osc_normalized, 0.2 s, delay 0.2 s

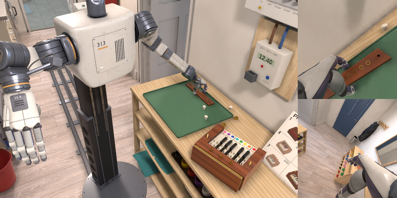R 391 -410 577, 0 0 -100, 94 -34 0, 96, tips 15 -12 123, 21 106 124, 4 106 125, -13 107 122, -28 104 102. L 93 715 20, 0 2 -100, -26 -97 -2, 60, tips 15 -9 124, 23 -84 125, 6 -85 125, -10 -40 66, -22 -39 59. Base. Camera 905 -492 1056, -59 53 -61, 66 75 0

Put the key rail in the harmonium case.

[0.000, 0.000, 0.000, 0.000, 0.000, 0.000, -1.00, 0.000, 0.000, 0.000, 0.000, 0.000, 0.000, 0.000, 0.000, 0.000, 0.000, 0.000, 0.000, 0.000, 0.000, 0.000, 0.000, 0.000, 0.000, 0.000, 0.000, 0.000, -0.03, -0.002, -0.039, 0.001, 0.001, 0.037, 0.001, 0.000, 0.032, 0.000, 0.000, 0.000, 0.000, 0.000, 0.000, 0.000, 0.000, 0.000, 0.000]
